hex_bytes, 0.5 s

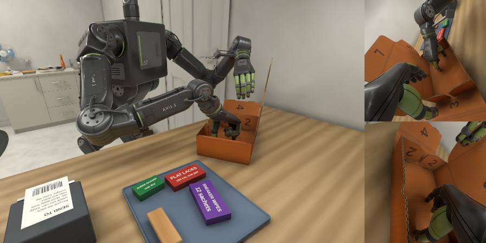R 143 332 618, 7 99 -10, 86 -1 52, 48, tips 13 2 124, 15 87 125, 6 44 73, -10 41 65, -21 40 58. L 227 201 773, 9 98 -16, 25 13 96, 74, tips 15 -4 124, 21 -92 126, 4 -94 125, -12 -96 121, -28 -95 107. Base. Camera 349, -1 38 93, 100 3 0

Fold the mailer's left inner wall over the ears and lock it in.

8008008008008008008B78008008008008008008008008008008008008008008007ABA788139378008526CE8017928047FE87D80280186B80180187A7FF80285F80B800800800
